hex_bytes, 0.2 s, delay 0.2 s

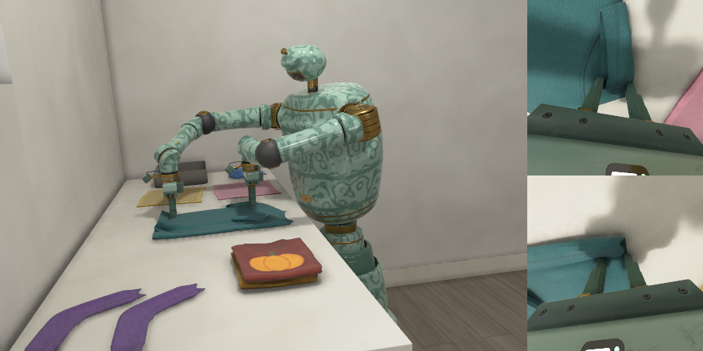R -359 467 1579, -1 100 1, -14 -1 99, 32. L -72 464 1667, -1 100 0, -14 0 99, 38. Base. Camera 1282, -1 22 98, 100 6 0

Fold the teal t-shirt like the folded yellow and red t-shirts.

8087EB8027E87F2802BC97FE7F78148167F8801AE7800800800
